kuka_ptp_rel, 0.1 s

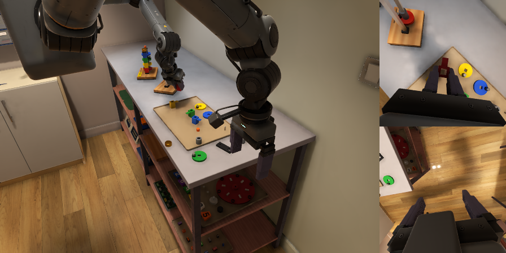R joints -14 124 -18 115 -46 17 120, 346 -524 259, 0 0 -100, 0 -100 0, 94. L joints 89 21 -124 105 -76 -36 39, 472 199 118, 41 33 -85, 62 -78 0, 23. Torso joints 728. Base. Camera 26 -896 686, 34 75 -57, 90 -43 -3

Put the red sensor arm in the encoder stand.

L: PTP_REL {A1 1.72, A2 3.50, A3 -0.43, A4 2.06, A5 0.59, A6 -0.01, A7 -1.56}
L: GRIP(0.3)
